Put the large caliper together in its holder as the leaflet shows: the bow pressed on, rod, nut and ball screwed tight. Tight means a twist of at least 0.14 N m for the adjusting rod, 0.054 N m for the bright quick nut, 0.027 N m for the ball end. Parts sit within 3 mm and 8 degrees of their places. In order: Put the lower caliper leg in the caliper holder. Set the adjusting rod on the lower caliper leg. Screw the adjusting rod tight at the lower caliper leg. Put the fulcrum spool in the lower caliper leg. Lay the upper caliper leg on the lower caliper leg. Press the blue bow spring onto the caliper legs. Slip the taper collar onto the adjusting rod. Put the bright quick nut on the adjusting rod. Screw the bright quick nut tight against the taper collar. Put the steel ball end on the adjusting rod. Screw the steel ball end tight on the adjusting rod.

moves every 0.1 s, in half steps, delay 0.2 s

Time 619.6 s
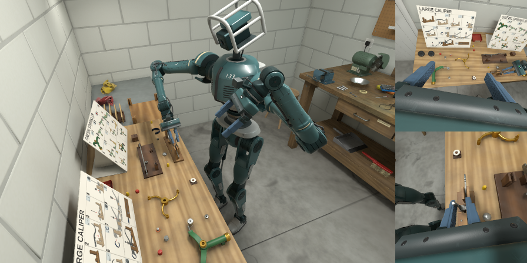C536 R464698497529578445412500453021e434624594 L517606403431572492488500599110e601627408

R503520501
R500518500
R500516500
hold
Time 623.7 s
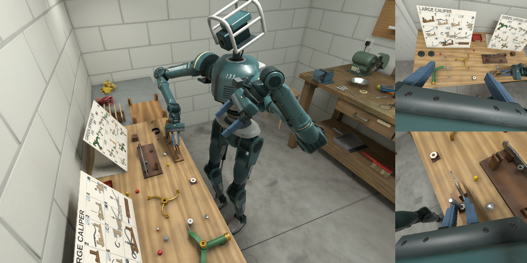C536 R464704497510579440402499482018e437634597 L517606403431572492488500599110e600627408

R500500500500468500500
R503500501500468500500
R501498502500470500500
R500500500500480500500
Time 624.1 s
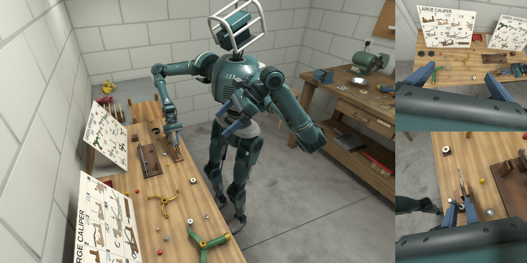C536 R464704497522579443407499463018e434626592 L517607403431572492488500599110e600627408

hold
hold
R502498499500500500483
hold
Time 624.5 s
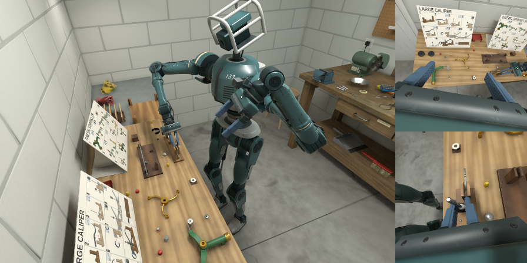C536 R464704497529579446412499452018e433625591 L517606403431572492488500599110e600627408

R500500500
hold
hold
hold
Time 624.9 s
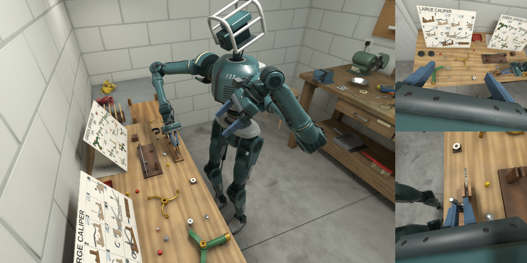C536 R465704497529579446412499452011e433625591 L517606404431572492488500599110e600627408

R497500499500514500500
R497500499500526500500
R497500499500532500500
R497500499500532500500
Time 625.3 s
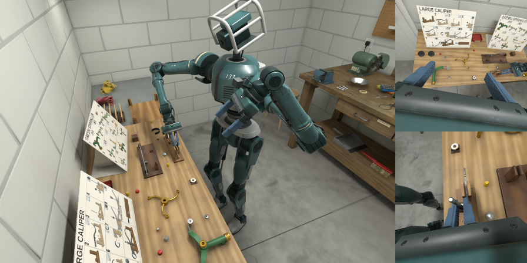C536 R465704497524579444408500460011e434626592 L517606404431572492488500599110e600627408

R497500499500534500500
R497500499500534500500e510530515
R497500499500534500500
R497500499500532500500
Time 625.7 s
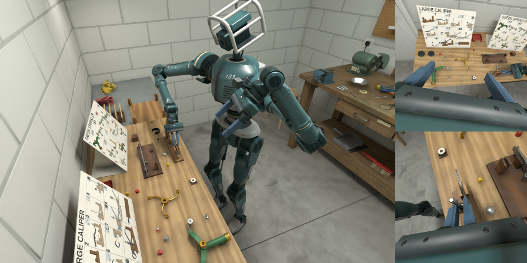C536 R464704497510579440402499482011e436632596 L517606404431572492488500599110e600627408

R498500501499532498500
R498500501499534498500
R497500499500534500500
R497500499500532500500
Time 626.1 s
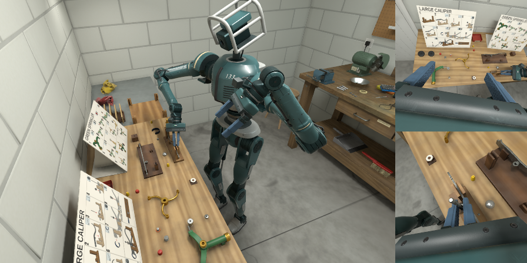C536 R464704497496579438400499505011e438639597 L517606403431572492488500599110e600627408

R498500501500520500500
hold
R500500500
hold
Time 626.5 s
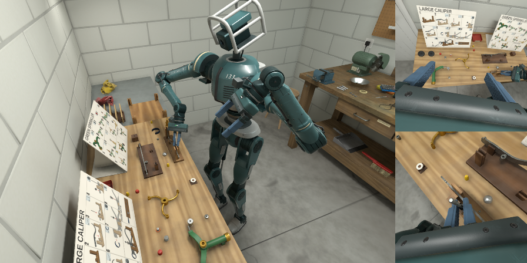C536 R463704497487579440402499520011e439643596 L517606403431572492488500599110e600627408

R500500500500500500515
R500500500500500500507
hold
hold
R500500500500498500500
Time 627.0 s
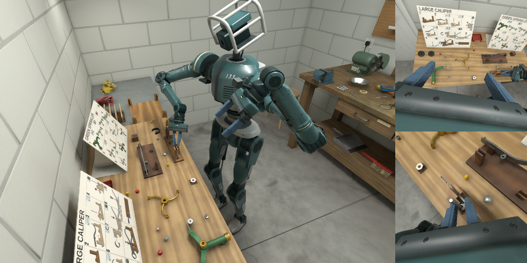C536 R463704497487579440402499520018e439643596 L517606403431572492488500599110e600627408

R502500499500486500500e494482500
R502500499500474500500
R503500501500468500500
R503500501500468500500
R503500501502468499500
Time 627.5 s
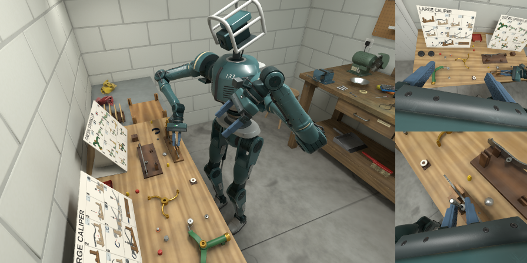C536 R464704497496579438400499505018e438638597 L517606403431572492488500599110e600627408

R502500499502468499500
R502500499500468500500
R502500499500468500500
R503500501500468500500e486460480
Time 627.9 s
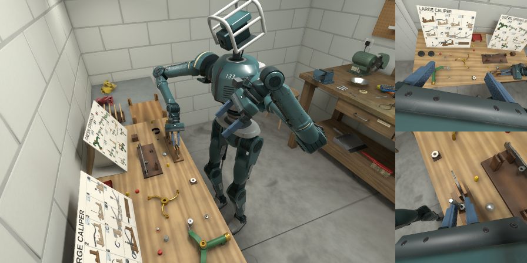C536 R464704497510579440402499482018e436632596 L517606403431572492488500599110e600627408

R501500502500468500500
R501500502500468500500
R500498500500470500500
R500498500500480500500
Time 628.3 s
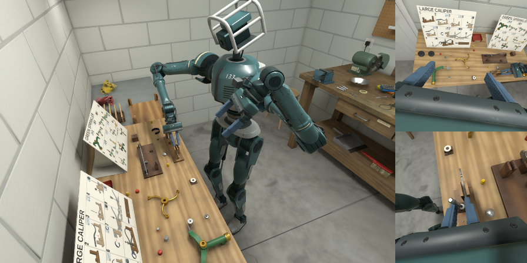C536 R465704497524579444408499460018e433624591 L517606403431572492488500599110e600627408

hold
hold
R502500499500500500483
hold
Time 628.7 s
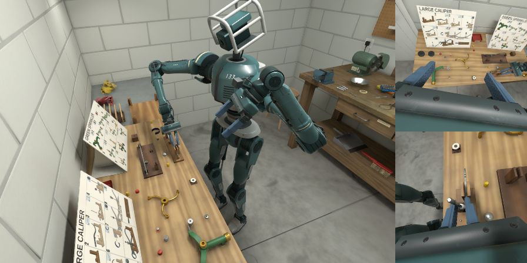C536 R464704497529579446412499452018e433622589 L517606404431572492488500599110e600627408

hold
R497500499
hold
hold
R497500499500514500500
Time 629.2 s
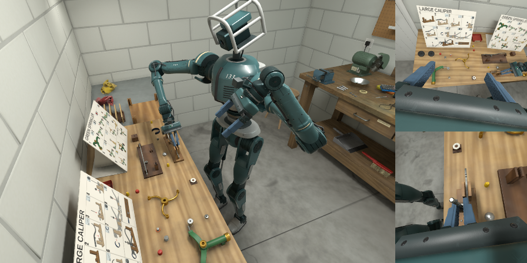C536 R465704497529579446412499452011e433622589 L517606404431572492488500599110e600627408

R497500499500526500500
R497500499500532500500
R497500499500532500500
R497500499500534500500
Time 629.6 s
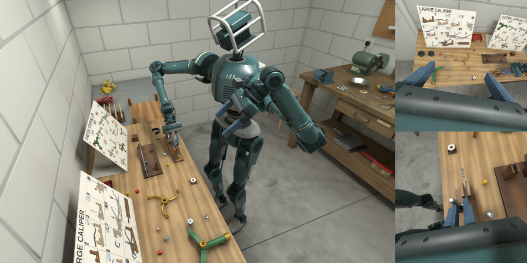C536 R465704497521579443406499465011e434625592 L517606404431572492488500599110e600627408

R497500499500534500500e511534517
R497500499499534498500
R498500501499532498500
R498500501500532500500
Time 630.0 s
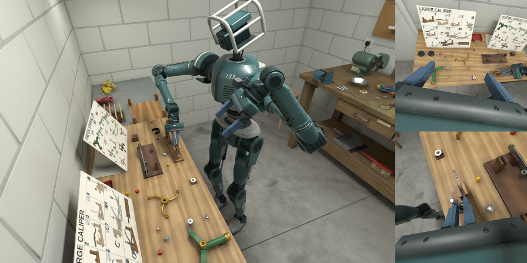C536 R464704497507579439401499488011e436632595 L517606404431572492488500599110e600627408

R498500501500534500500
R497500499500534500500
R497500499500530500500e505524491
R497500499500520500500
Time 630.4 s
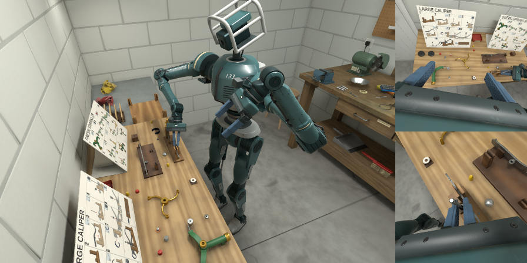C536 R463704497492579439401499511011e438639596 L517606404431572492488500599110e600627408

R500500500
hold
hold
hold
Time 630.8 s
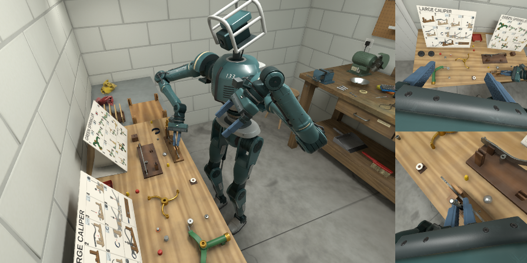C536 R463704497487579440402499520011e438641595 L517606403431572492488500599110e601627408

R500500500500500500514
R500500500500500500507
hold
hold
R500500500500498500500
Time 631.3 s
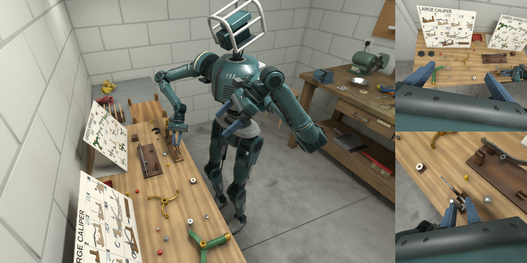C536 R463704497487579440402499520019e438641595 L517606403431572492488500599110e601627408

R502500499500486500500
R503500501500474500500
R503500501500470500500
R502500499500468500500
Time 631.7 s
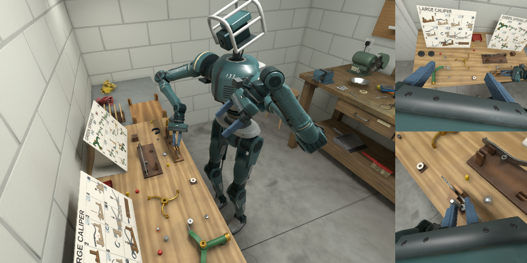C536 R463704497491579439401499514018e438639596 L517606403431572492488500599110e601627408

R500500500500468500500e488464496
R500500500499468498500
R503500501499468498500
R503500501500468500500
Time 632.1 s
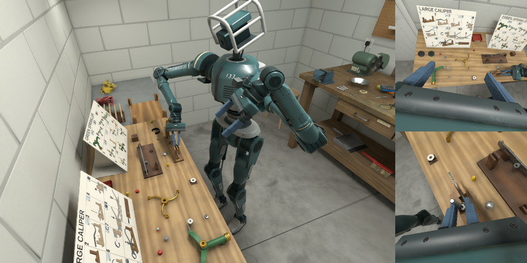C536 R464704497507579439401499488018e436632596 L517607403431572492488500599110e600627408

R503500501500468500500
R502500499500468500500
R500500500502468499500e489466472
R500498500501468502500
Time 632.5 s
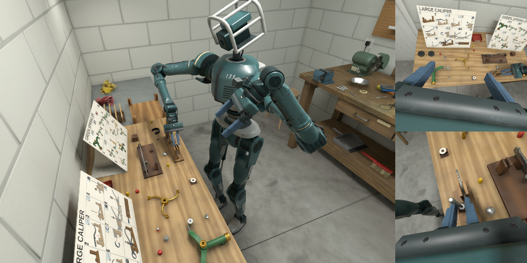C536 R464704497519579441405499469018e433625592 L517606404431572492488500599110e600627408

R500498500500480500500
R503500501500492500500
hold
R503500501500500500483
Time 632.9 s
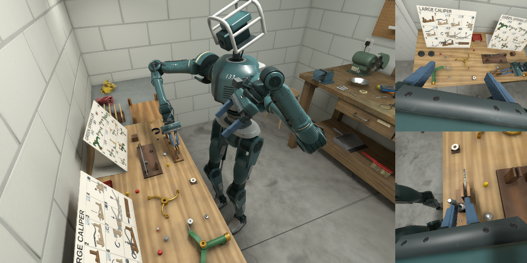C536 R464703497529579446412499453018e432621589 L517607403431572492488500599110e600627408

R500500500
hold
hold
hold
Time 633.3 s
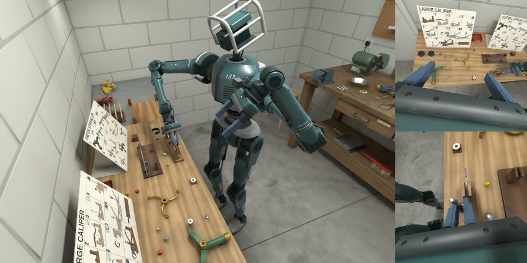C536 R465704497529579446412499452011e432622589 L517606404431572492488500599110e600627408

hold
R497500499500512500500
R497500499500526500500
R497500499500534500500
R497500499500534500500
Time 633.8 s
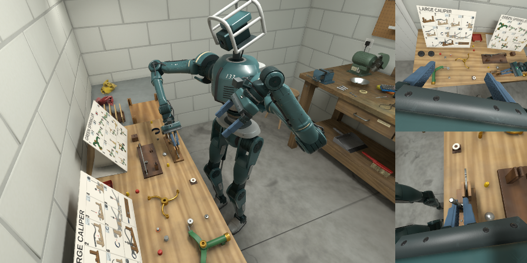C536 R465704497526579445410500457010e433623590 L517606404431572492488500599110e600627408

R497500499500532500500
R497500499500532500500
R497500499500534500500
R497500499500534500500
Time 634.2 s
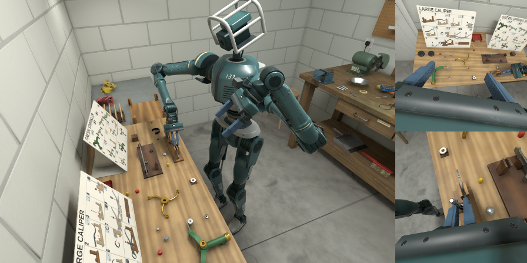C536 R464704497512579440402499479011e435630595 L517606404431572492488500599110e600627408

R497500499499532498500
R497500499499532498500
R498500501500534500500
R498500501498532501500e507526491
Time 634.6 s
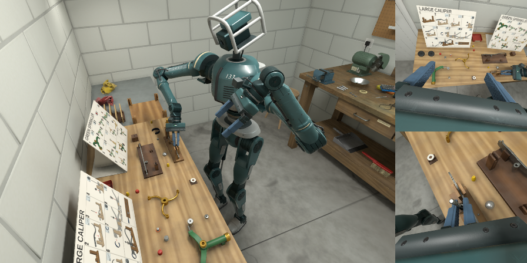C536 R464704497498579439400499502011e437637596 L517606403431572492488500599110e600627408

R500500500498520501500
hold
R500500500
hold
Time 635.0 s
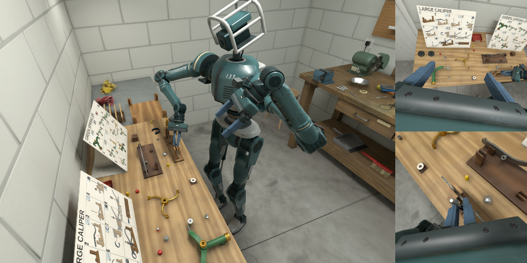C536 R463703497487578439402499520011e438641595 L517606403431572492488500599110e600627408

R500500500500500500515
R500500500500500500507
hold
hold
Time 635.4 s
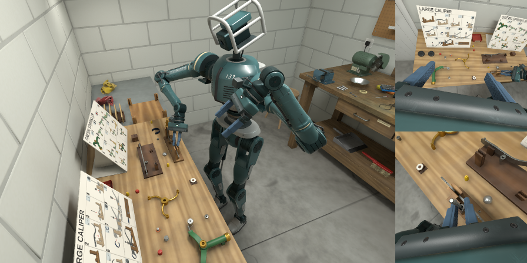C536 R463703497487578439402499520017e438641595 L517606403431572492488500599110e600627408

R500500500500498500500
R502500499502488499500
R502500499502476499500
R502500499500468500500
R503500501500466500500
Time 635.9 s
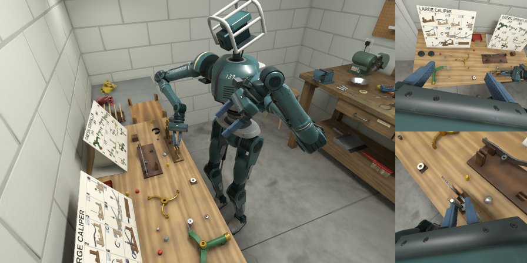C536 R463703497490579439401499515018e438639595 L517606403431572492488500599110e600627408

R501500502500468500500
R502500499500468500500
R502500499500468500500
R503500501500468500500e486456480
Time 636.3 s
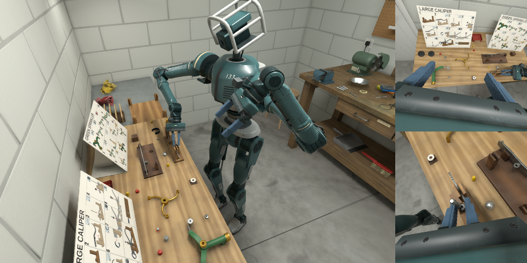C536 R464704497505579439400499491018e436633596 L517606403431572492488500599110e600627408

R503500501500468500500
R500498500500468500500
R500500500502468499500e491472478
R500500500500470500500
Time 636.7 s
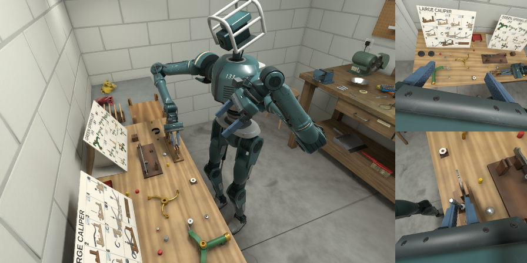C536 R464704497519579442405499468018e433624591 L517606403431572492488500599110e600627408

R503500501500480500500
hold
hold
R500500500500500500483
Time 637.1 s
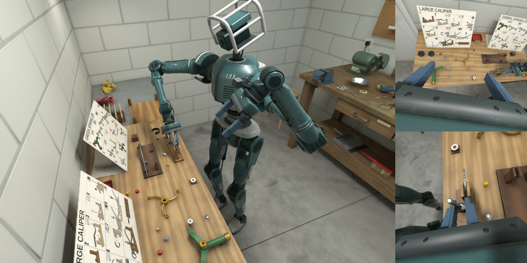C536 R465703497528579446412499453018e432622589 L517606403431572492488500599110e600627408

hold
hold
R497500499500500500500
hold
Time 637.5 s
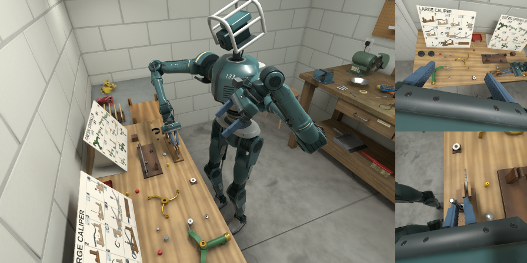C536 R465703497529579446412499452011e433622589 L517606404431572492488500599110e600627408

hold
R497500499500512500500
R497500499500526500500
R497500499500532500500
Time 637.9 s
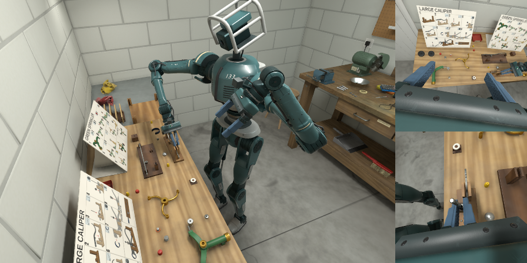C536 R465703497529579446412500453010e433622589 L517606404431572492488500599110e600627408

R497500499500534500500
R497500499500534500500
R497500499500532500500
R497500499500532500500
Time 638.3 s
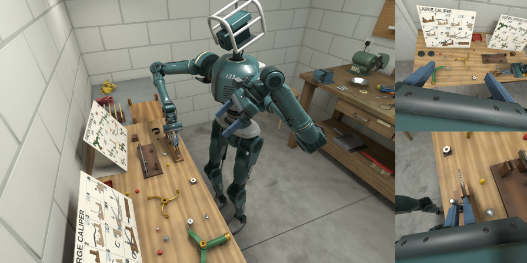C536 R464703497515579441404499474011e435629594 L517606403431572492488500599110e600627408

R497500499500534500500
R498500501499534498500
R498500501499532498500
R497500499500532500500
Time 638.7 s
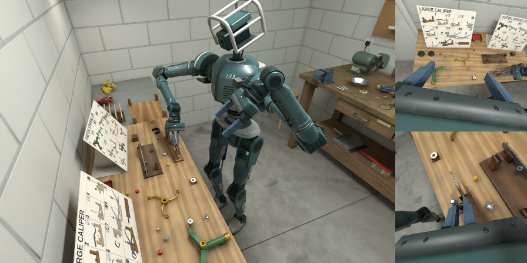C536 R464703497501579439400499497011e437636596 L517606403431572492488500599110e600627408

R497500499498532501500e505524491
R498498501498520501500
R500498500500508500500
hold
